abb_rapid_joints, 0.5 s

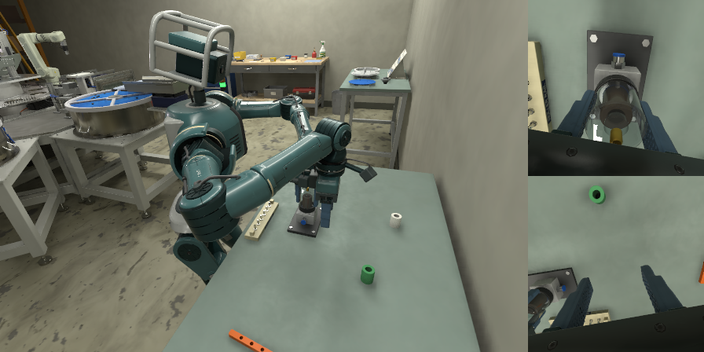R joints 133 80 -116 115 -77 101 -124, 361 -379 219, 0 0 -100, -37 -93 0, 62. L joints 93 -8 -97 84 94 -83 149, 363 -133 90, 0 0 -100, 84 -55 0, 54. Torso joints 425. Base. Camera 194 -926 645, 3 87 -49, 100 -6 -5
T_ROB_R: MoveAbsJ [132.9,79.9,-116.5,115.0,-76.7,101.3,-123.7], vmax, fine, tool0;
T_ROB_R: g_MoveTo 62.5;
T_ROB_L: MoveAbsJ [93.0,-8.1,-97.0,84.4,93.7,-82.8,148.9], vmax, fine, tool0;
T_ROB_L: g_MoveTo 54.1;
Set_torso [425.2];
Set_base [0.0,0.0,0.0];

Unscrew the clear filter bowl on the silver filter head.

T_ROB_L: MoveAbsJ [93.3,-8.5,-96.9,84.0,93.9,-83.3,148.9], vmax, fine, tool0;
T_ROB_L: g_MoveTo 64.1;
